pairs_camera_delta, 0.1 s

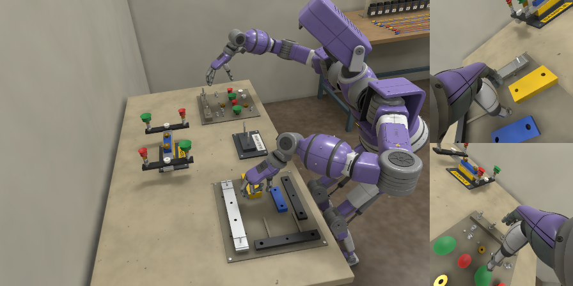R 30 -315 1531, 9 80 60, -95 26 -19, 96, tips 15 -12 123, 21 106 124, 4 106 125, -13 107 122. L 146 167 1045, 10 80 60, 98 -19 9, 60, tips 15 -9 124, 24 -84 125, 6 -84 125, -10 -40 66. Base. Camera 825, -9 -79 -60

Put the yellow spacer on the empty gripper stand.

R: position x=+0 y=+0 z=+0 | L: position x=-8 y=-20 z=+21 rotation rx=+0.5 ry=+0.4 rz=+0.5 grip=-1 thumb thumb_x=+0 thumb_y=-1 thumb_z=+0 index index_x=+0 index_y=+0 index_z=+0 middle middle_x=+0 middle_y=+0 middle_z=+0 ring ring_x=+0 ring_y=+0 ring_z=+0 | base forward=+0 left=+0 turn_left=+0.0
